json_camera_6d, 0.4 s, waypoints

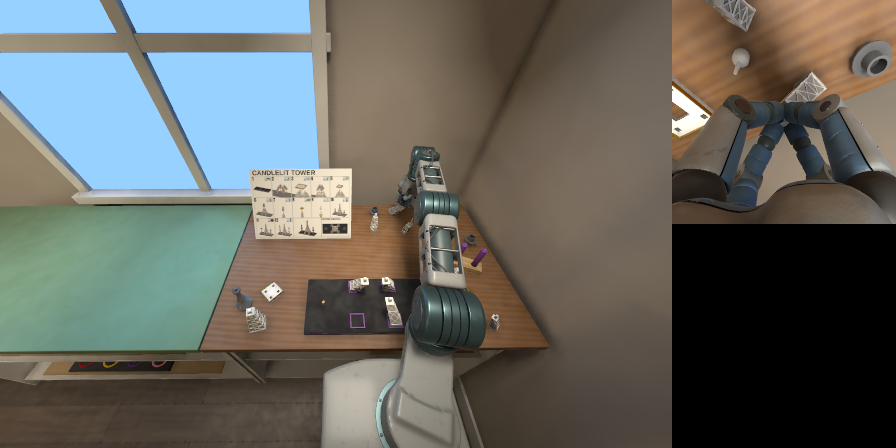R 315 -98 1014, 3 54 84, -30 -80 53, 3, tips 0 -11 157, 10 0 157, 0 11 157, -11 0 157. Base. Head 0 45. Camera 753, 0 -71 -71
{"arm": {"position": [0.315, -0.098, 1.014], "rotation": [-0.954, 0.266, -0.135, -0.296, -0.796, 0.528], "gripper": 0.003, "thumb": [0.000, -0.011, 0.157], "index": [0.010, 0.000, 0.157], "middle": [0.000, 0.011, 0.157], "ring": [-0.011, 0.000, 0.157]}, "base": [0.000, 0.000, 0.000], "head": [0.001, 0.788]}

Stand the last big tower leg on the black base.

{"arm": {"position": [0.316, -0.112, 1.000], "rotation": [-0.955, 0.267, -0.133, -0.296, -0.797, 0.527], "gripper": 0.000, "thumb": [0.000, 0.016, 0.139], "index": [-0.026, 0.000, 0.127], "middle": [0.000, -0.025, 0.128], "ring": [0.027, 0.000, 0.127]}, "base": [0.000, 0.000, 0.000], "head": [0.001, 0.789]}
